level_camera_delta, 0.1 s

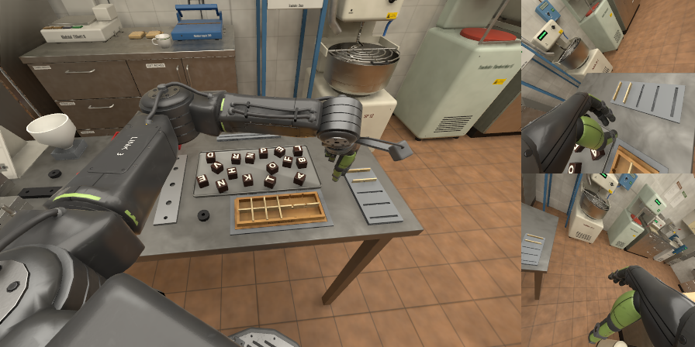R 533 137 66, 0 100 0, 45 0 89, 96, tips 15 -12 123, 21 106 124, 4 106 125, -13 107 122, -28 104 102. L 195 397 376, -2 100 -3, -56 -3 -83, 14, tips 15 -32 125, 24 -61 125, 6 -61 126, -10 -40 66, -22 -39 60. Base. Head 27 47. Camera 485, 0 73 69, 100 0 0

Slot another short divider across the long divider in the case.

R500500500500500500500 L544506518502466499500t500500500i500500501m500500500r500500499l500500500 B500500500
